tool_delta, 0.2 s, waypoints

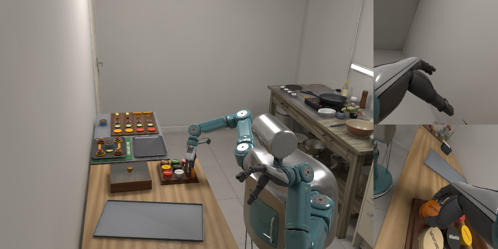R 48 1003 1761, 0 100 0, -33 0 -94, 44, tips 15 17 124, 24 76 125, 5 77 125. L 195 591 931, -76 46 -47, 38 89 27, 96, tips 15 12 123, 21 -106 124, 4 -106 125. Base. Camera 1059, 1 38 92, 100 -3 0

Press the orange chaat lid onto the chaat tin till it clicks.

R500500499500500500501t500500500i499502500m500501499 L500500500 B500500500
